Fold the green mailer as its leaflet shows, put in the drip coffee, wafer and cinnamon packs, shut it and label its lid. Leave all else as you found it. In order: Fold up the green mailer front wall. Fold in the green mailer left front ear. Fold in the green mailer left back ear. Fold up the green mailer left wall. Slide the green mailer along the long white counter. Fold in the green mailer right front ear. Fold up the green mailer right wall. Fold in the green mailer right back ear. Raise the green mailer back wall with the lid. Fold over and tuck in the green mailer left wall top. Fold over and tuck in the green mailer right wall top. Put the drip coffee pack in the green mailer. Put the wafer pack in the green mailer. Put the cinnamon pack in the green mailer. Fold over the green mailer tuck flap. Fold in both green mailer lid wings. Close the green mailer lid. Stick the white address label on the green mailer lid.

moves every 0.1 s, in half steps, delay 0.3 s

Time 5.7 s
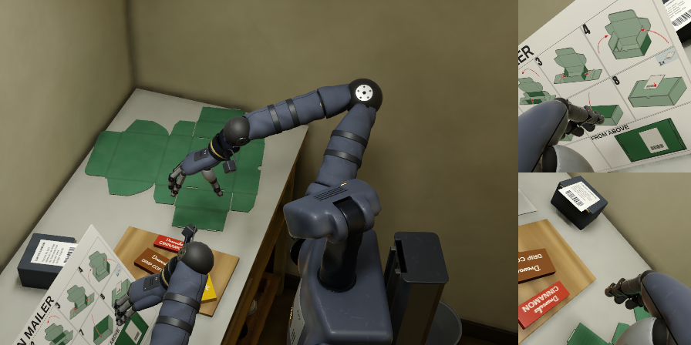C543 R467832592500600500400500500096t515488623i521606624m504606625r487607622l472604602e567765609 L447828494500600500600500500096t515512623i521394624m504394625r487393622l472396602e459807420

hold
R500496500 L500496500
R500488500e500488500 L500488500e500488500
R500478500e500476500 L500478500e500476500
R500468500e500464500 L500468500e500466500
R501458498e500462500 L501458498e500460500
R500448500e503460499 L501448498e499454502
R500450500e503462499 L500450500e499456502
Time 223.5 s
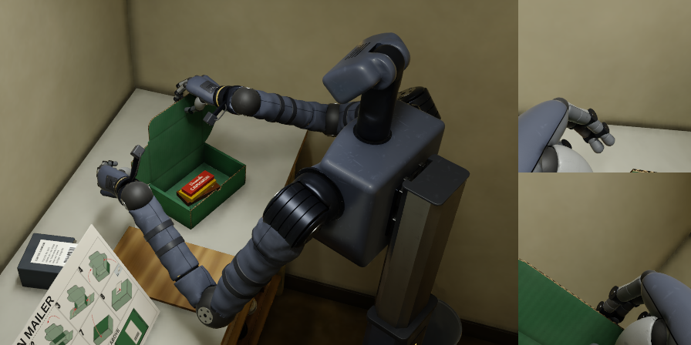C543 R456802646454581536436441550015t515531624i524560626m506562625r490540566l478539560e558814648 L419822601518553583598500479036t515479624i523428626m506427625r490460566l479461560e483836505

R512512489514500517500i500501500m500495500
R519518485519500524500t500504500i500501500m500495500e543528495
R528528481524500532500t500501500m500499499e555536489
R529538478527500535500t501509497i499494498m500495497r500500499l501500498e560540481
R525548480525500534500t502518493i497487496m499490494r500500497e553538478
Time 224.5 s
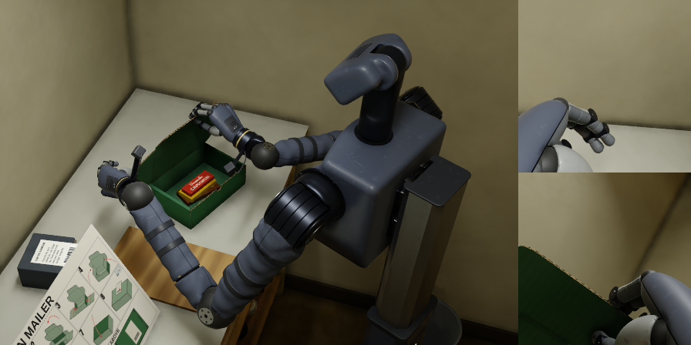C543 R465810638427539557470408524002t516543622i524561625m506559627r490540565l478539559e578828642 L420822601518553583598500478036t515479624i523428626m506427625r490460566l479461560e483836505

R499540498t500496500
R499540498t500495501i499498499m499495496
R498542497498498497500t500496501i499495499m499491495l501500500
R494548502t500494501i499497499m499492495r500500501
R489556505i499499499m500492495
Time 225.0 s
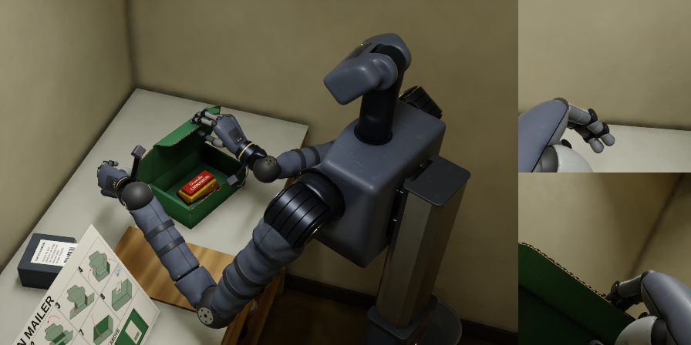C543 R467817637427536558472407523025t515532624i525573626m507573628r490540565l478539559e581831640 L420822601518553583598500478036t515479624i523428626m506427625r490460566l479461560e483836505

R489550505
R493532505m500488496
R504494499494500495500t500496500i500503500m500497499e503494508
R525464487487500487500i500504500m499500499e513492513
R544442497475494481500t500494500i500506501m499505501e531488525
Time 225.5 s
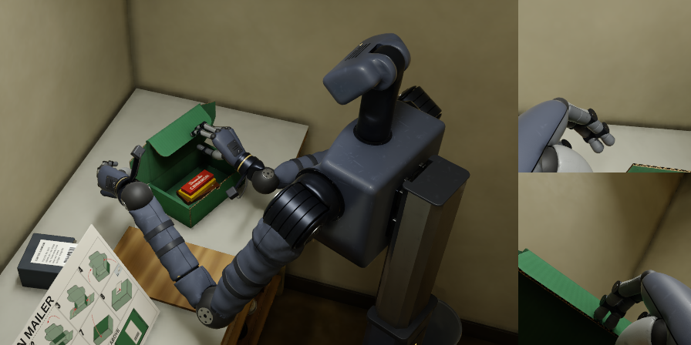C543 R465827637427537557471407522027t515527625i523571625m506566623r490540566l479539559e582832638 L419822601518553583598500478036t515479624i523428626m506427625r490460566l479461560e483837505

R560434520460486477500i500502500m500506501e554484533
R564434541449480479500i500499500m500506501e564466551
R563450556443478484500m500504501e572442570
R560470570437482490500t500498499i500501500m500504501e582424574
R557496582431490494500m500503501e597422560
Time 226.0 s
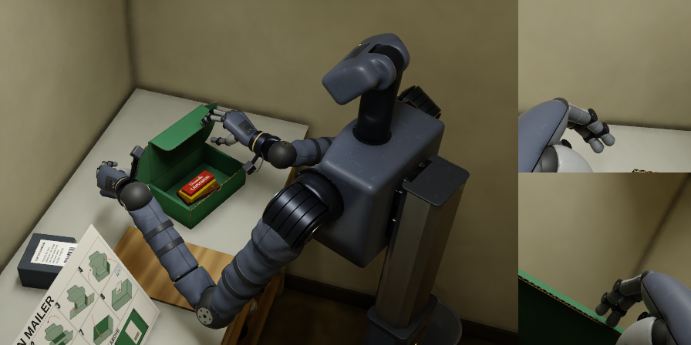C543 R476816638430559541456420540038t515521625i523576625m506571623r490540566l479539559e588830643 L419822601518553583598500478036t515479624i523428626m506427625r490460566l479461560e483836504

R551516591427494499500t500498500e599424541
R546528599425498500500e594422530
R535530600428502501500
R496532597437506507500
R457534590448512509500t500503500i500497501m500497501
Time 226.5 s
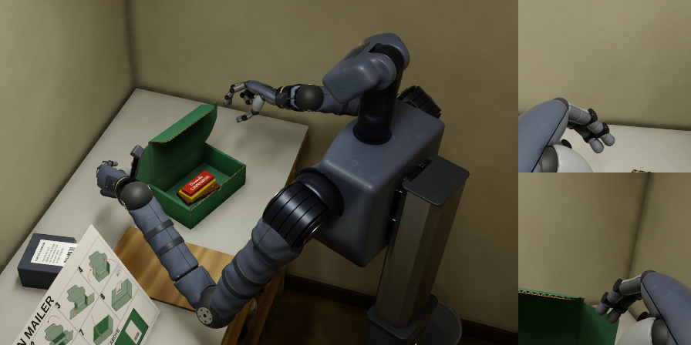C543 R491813657432573490445459573043t515518624i523576625m506576625r490540566l479539559e612811659 L419822601518553583598500478036t515479624i523428626m506427625r490460566l479461560e483836505

R439532573460514508500t500509499i500497500m500497500r500501499
R441528555470512506500t500503500m500497500r500501500
R465516527485506503500t500509498i500496499m500496499r500500499l500500499
R489504505496502501500t500498500i501500500m501500500r500500501l501500500
Rt500497500
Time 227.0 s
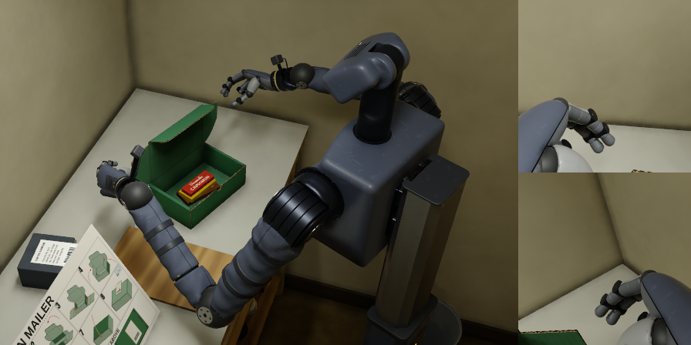C543 R484821680426555462453497588036t515523624i523573625m506573625r490540566l479539559e613805663 L419822601518553583598500478036t515479624i523428626m506427625r490460566l479461560e483836504

Rm500501501l500500501
hold
hold
R498502497 L498500501
hold
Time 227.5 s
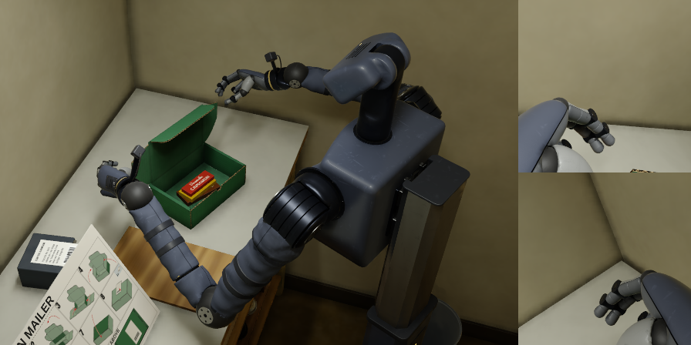C543 R482822682424553461455500589036t515521624i524573625m506573625r490540566l479539560e608807663 L419822601518553583598500478036t515479624i523428626m506427625r490460566l479461560e483836505

R499500498 L500500500
R498500501
hold
Ri499500500m500499499 Lt500499500i500502500m500501500
R497500492500502500500t500502500i499499500m500498499r500500499 L505500504500498500500t501496500m500502500
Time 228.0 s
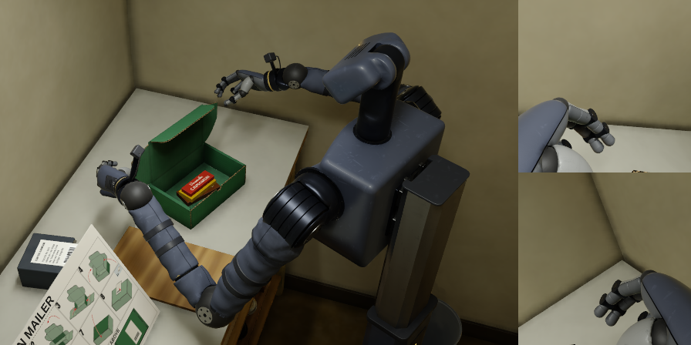C543 R481822682425553461455500589037t515521624i524573625m506572626r490540566l478539560e607807663 L419822601518553583598500478036t515479624i523428626m506427625r490460566l479461560e483836505

R491502484500504500500t501509499i499496500m500495499r500500498l500500498 L511502512500494500500t501492499i500504499m500504499r500500498l500500498
R485506479500506500500t500502500i500499500m500499500r500500499l501500500 L518504519500494500500t500498500i500502500m500502500r500500501l501500500
R484506477500508500500t501512498i500494499m500494499r500500499l501500499e484524487 L520506522500492500500t500492498i500506499m500504499r500500499l500500499
R484506477500508500500t499501501i501497500m500497501r500500501l500500501e484524487 L520506522500492500500t500499500i500503500m500503500r500500501l500500501
R483504475500508500500t500506499i500496500m500497500r499500500l500500499e481526484 L519504521500492500500t500493499i500503499m500504499r500500499l500499500
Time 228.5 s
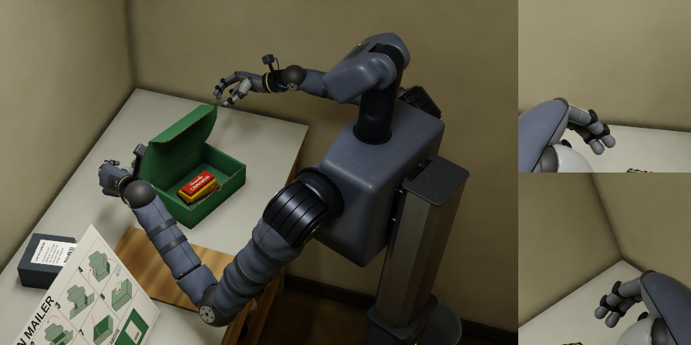C543 R479823679423553463457500590028t516526624i523570625m506569625r490540565l479539559e605810661 L421823604516553583598500481027t515473624i523431625m506430625r490460565l479461559e485837507

R484504477500508500500t501515495i499492498m500493497r500500497l500500498 L518504519500492500500t501485496i499506498m500507498r500499498l500499498
R484504477500508500500t500499500i499500500m500499500r500500501l500500501 L518504519500492500500t500500501i500501500m500501500r500500501l500500501e513504513
R490502482500506500500t500505499i500497499m500497499r501500500l501500500 L513502515t501495498i500504499m500504499r500500499l500500499e505502504
Rt501514495i499493498m500492498r500501498l500501498 L505500507t499505503i501499502m500501502r500500502l500501502
R499500498t504530486i498484495m499485494r500500497l501500497 L501500502t499501501i501501501m500502501
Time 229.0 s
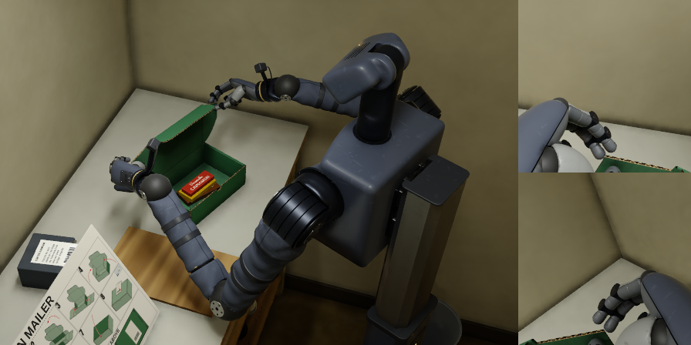C543 R475824673421553469464500593009t516538621i523563624m506562623r490540564l479539558e600817657 L426824609509553584599500489009t516462622i523438624m506437624r490459564l478460558e491840513

Ri498486495m499486494r499500497l501500497 Lt499502502i500501501m500503501
Rt503522488i499489496m499484492r500500497l501501498 Lt500497500i500505500m500505500
Rm499483492l500500498 Lm500505500
Rt504523488i499489496r500501497l500500498 Lt500496500i500505500m500499500
Ri498489496m500483492l500500498 Lt500497500i500505500m500497500
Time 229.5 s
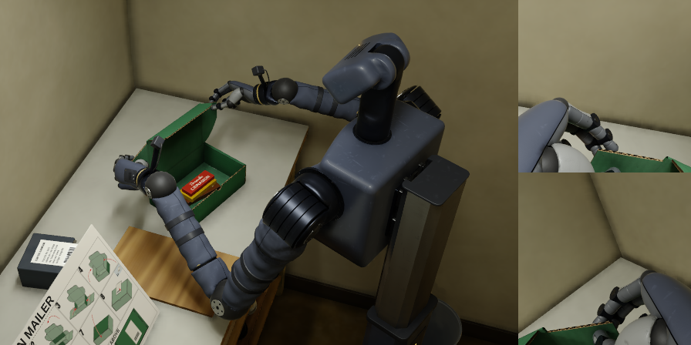C543 R474824672421553470465500594000t515545620i522556622m506559623r490540561l479540555e600818656 L426824610509553584599500489010t515465624i524440625m506440625r490460566l478461560e491840513

Rt505525487i498488495m502483492r500501497l500501498 Lt500497500i500505500
Lt500497500i500505500
Lt500496500i500500499
Rr499501499l500501499 Lt501488496i498508497m499507498r500500499l501499499
Lt503475488i496514494m499513494r500500497l501500497
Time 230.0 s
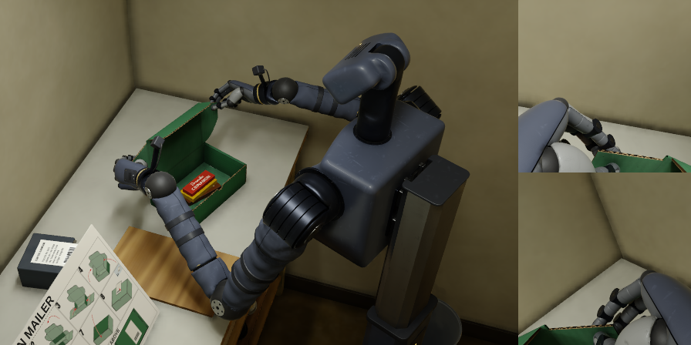C543 R474823672420553470465500594000t514543621i521555623m500557623r490541557l479540552e600818656 L426824610509553584599500489004t515461624i524445626m507439625r490460566l478461560e491840513

Lt505466480i495521490m499518491l501500497
L500500500i495520490m499516491r500500497l501500497
Li495522490m499516492r500500497l501500497
Rt505526486m504484491r500501499 Lt506468481r500500497
Lr500500497l500500498
